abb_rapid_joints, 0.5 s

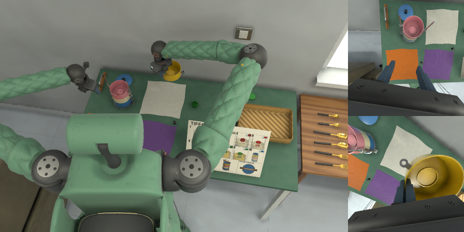R joints 97 32 -114 100 -87 69 32, 781 -88 289, 0 0 -100, 57 -82 0, 3. L joints 96 64 -107 129 74 -69 45, 642 272 348, 23 -9 -97, -38 -93 0, 56. Torso joints 886. Base. Camera -306 -233 1672, 51 5 -86, 2 -100 -5
T_ROB_R: MoveAbsJ [97.4,32.1,-114.2,99.9,-87.5,68.5,31.6], vmax, fine, tool0;
T_ROB_R: g_MoveTo 3.0;
T_ROB_L: MoveAbsJ [95.5,64.4,-106.5,128.5,73.9,-69.1,45.0], vmax, fine, tool0;
T_ROB_L: g_MoveTo 56.1;
Set_torso [885.9];
Set_base [0.0,0.0,0.0];

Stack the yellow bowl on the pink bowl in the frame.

T_ROB_R: MoveAbsJ [96.5,21.1,-112.5,95.1,-86.1,68.6,38.8], vmax, fine, tool0;
T_ROB_R: g_MoveTo 0.2;
T_ROB_L: MoveAbsJ [95.6,64.3,-106.5,128.6,73.9,-69.2,45.1], vmax, fine, tool0;
